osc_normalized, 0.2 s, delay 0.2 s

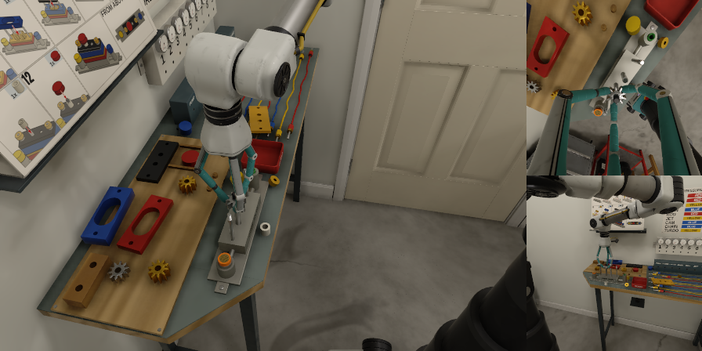R 488 -146 106, 1 1 -100, -100 -4 -1, 26, tips 0 -15 198, 18 11 199, -19 10 199. Base. Camera 314 303 663, 17 -67 -72, -98 -21 -3

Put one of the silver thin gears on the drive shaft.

[-0.002, 0.002, -0.125, 0.000, 0.000, 0.000, 0.88, 0.000, 0.000, 0.000, 0.000, 0.000, 0.000, 0.000, 0.000, 0.000, 0.000, 0.000, 0.000]
